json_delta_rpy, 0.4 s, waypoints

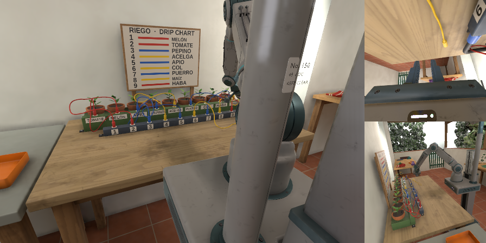R 525 -373 93, -6 -69 -72, 100 -8 0, 24. Base. Camera -228 299 367, 88 -30 -36, -32 -95 1

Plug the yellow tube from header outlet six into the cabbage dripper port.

{"arm": {"position": {"x": -5.5, "y": -6.7, "z": -29.6}, "rotation": {"roll": -1.7, "pitch": -0.1, "yaw": 19.1}}, "base": {"forward": -0.1, "left": 0.0, "turn_left": 0.0}}
